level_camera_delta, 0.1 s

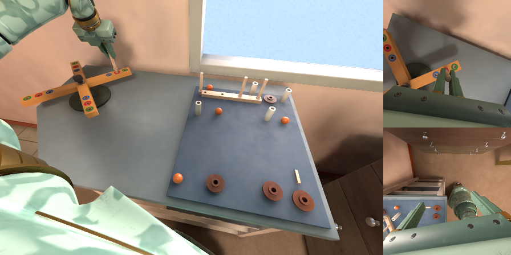R 455 175 -11, 0 100 0, 5 0 -100, 110. L -313 284 579, -1 95 32, 100 3 -4, 10. Base. Head 30 52. Camera 433, 0 79 62, 100 0 0

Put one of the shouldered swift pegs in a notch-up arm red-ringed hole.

R500500500 L499511499500500500490 B500500500
